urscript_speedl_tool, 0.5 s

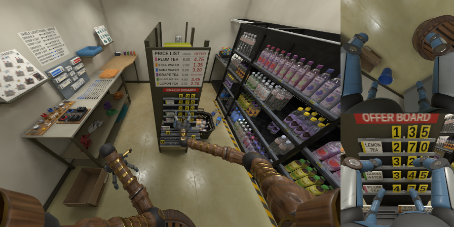R 103 742 743, 0 10 100, 70 71 -7, 120, tips 0 -70 179, 69 0 179, 0 69 179, -69 0 179. L -356 875 325, 0 100 0, 100 0 0, 195, tips 0 110 179, 110 0 179, 0 -110 179, -110 0 179. Base. Head 0 43. Camera 973, 0 68 73, 100 0 0

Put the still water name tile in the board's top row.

speedl(in_tool([-0.033, 0.150, -0.043, 0.04, 0.02, -0.01]), a=5) # right
rq_move(98) # right
set_thumb([0.000, 0.000, 0.000]) # right
set_index([0.000, 0.000, 0.000]) # right
set_middle([0.000, 0.000, 0.000]) # right
set_ring([0.000, 0.000, 0.000]) # right
speedl(in_tool([0.000, 0.001, 0.000, 0.00, 0.00, 0.00]), a=5) # left
rq_move(0) # left
set_thumb([0.000, 0.000, 0.000]) # left
set_index([0.000, 0.000, 0.000]) # left
set_middle([0.000, 0.000, 0.000]) # left
set_ring([0.000, 0.000, 0.000]) # left
set_base([0.000, 0.000, 0.000])
set_head([0.00, 0.00])
